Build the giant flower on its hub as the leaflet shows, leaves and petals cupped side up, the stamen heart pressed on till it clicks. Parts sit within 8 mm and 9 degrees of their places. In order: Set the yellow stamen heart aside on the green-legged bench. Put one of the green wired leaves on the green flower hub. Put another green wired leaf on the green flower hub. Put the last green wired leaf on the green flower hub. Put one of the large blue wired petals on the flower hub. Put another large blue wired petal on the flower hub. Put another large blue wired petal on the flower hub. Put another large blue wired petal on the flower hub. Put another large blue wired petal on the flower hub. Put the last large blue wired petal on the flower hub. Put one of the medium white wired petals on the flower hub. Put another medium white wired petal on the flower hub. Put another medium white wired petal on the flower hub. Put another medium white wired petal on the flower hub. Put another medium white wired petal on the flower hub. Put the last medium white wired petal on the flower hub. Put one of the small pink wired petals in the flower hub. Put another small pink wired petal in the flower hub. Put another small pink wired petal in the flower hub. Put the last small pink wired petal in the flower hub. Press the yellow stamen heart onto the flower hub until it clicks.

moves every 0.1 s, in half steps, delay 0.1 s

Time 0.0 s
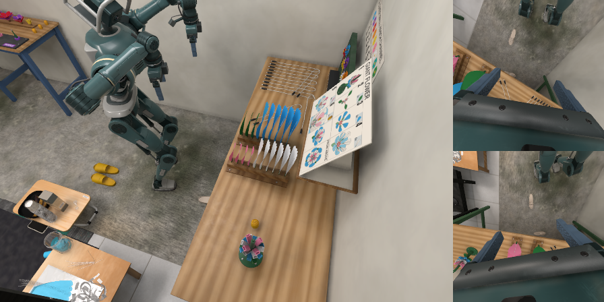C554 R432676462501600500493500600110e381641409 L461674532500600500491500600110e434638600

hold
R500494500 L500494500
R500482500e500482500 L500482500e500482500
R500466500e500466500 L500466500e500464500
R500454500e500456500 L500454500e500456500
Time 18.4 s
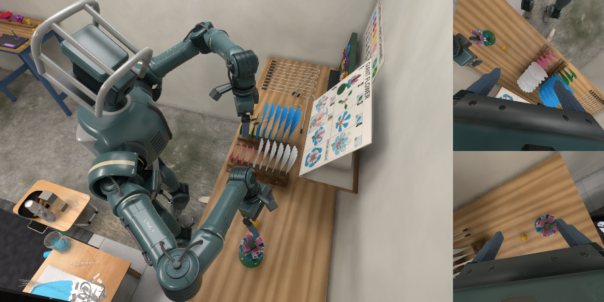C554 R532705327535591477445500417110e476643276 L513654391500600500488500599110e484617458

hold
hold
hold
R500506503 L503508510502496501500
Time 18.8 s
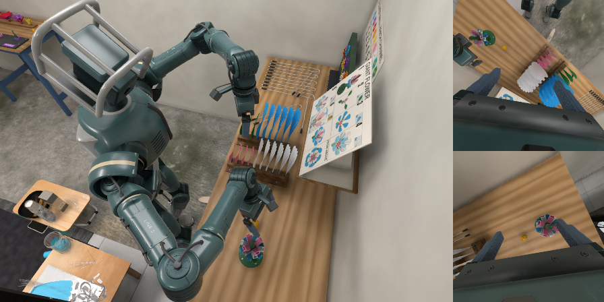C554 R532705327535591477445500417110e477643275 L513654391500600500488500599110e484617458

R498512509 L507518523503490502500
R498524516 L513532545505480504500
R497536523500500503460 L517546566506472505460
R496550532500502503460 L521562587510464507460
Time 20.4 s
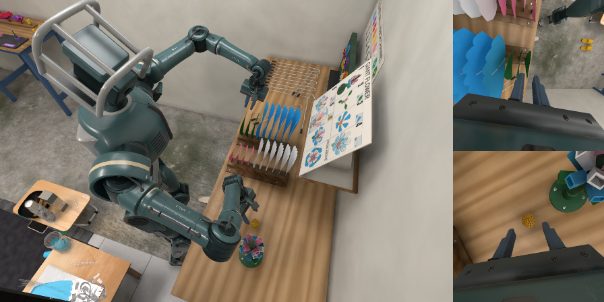C554 R525758350535590476443500418056e496669301 L524710465481598506408480534017e472644502

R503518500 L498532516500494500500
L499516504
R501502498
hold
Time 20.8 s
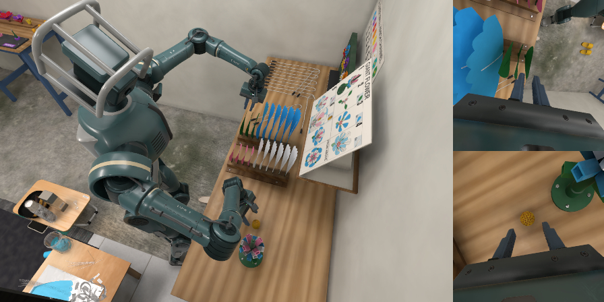C554 R525761350536590476443500418056e496670302 L524714467481598506407480531017e471646503

hold
hold
R515502491
R526508482
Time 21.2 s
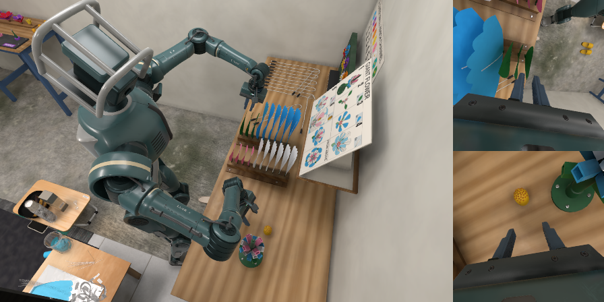C554 R527761349536590476443500418056e496670301 L524714467481598506407480531017e471646503

R525524484e500502500
R519536489e501512508
R515536491e500514507
R512532491
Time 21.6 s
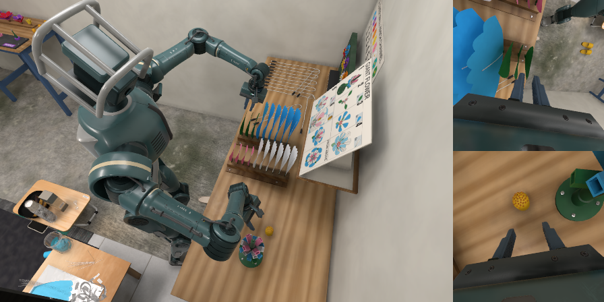C554 R531767346535590476443500418056e496672302 L524714467481598506407480531017e471646503

R509524495501500498500
R507514498
R503506500
R500502500
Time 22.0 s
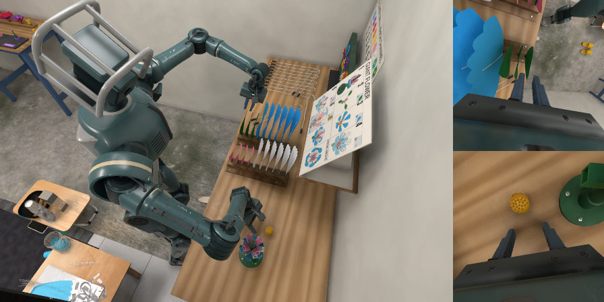C554 R533771345536590476443501418056e496674303 L524714467481598506407480531017e471646503

hold
hold
R496490502
R491478505
R485462509
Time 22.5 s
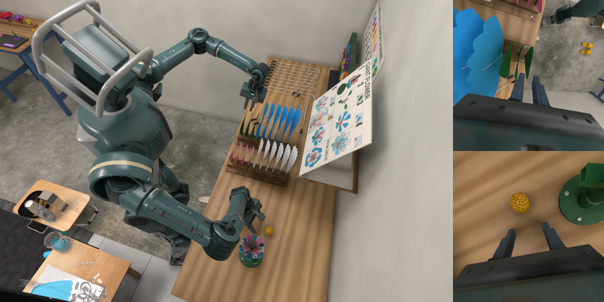C554 R532769345536590476443501418056e495673302 L524714467481598506407480531017e471646503

R484454511
R495460506500506503500
R508472499500512503500
R530482490500520500500e507486508
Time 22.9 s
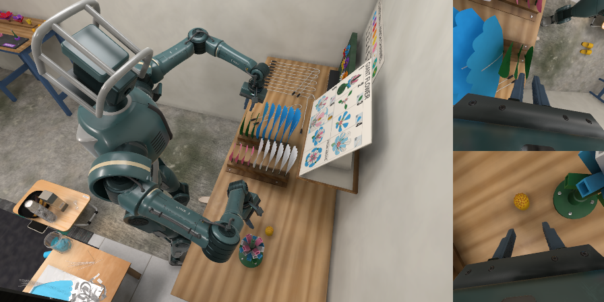C554 R531760347534591475440501420056e496669301 L524714467481598506407480531017e471646503

R546488483500528500500
R546492483500526500500
R535498484498522499500
R523508487498514499500
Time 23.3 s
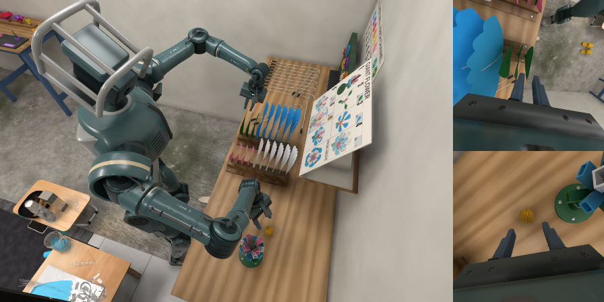C554 R540759343529590469426501433056e497669303 L524714467481598506407480531017e471646503

R513516490
hold
R501504498500500500500
hold
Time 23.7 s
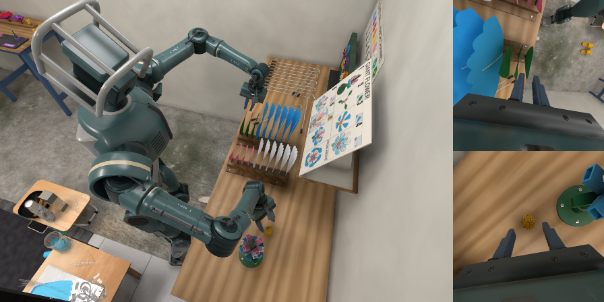C554 R541761341528590468424501435056e497670304 L524714467481598506407480531017e471646503

hold
R501508498
R504518495
R507528490
R510534490
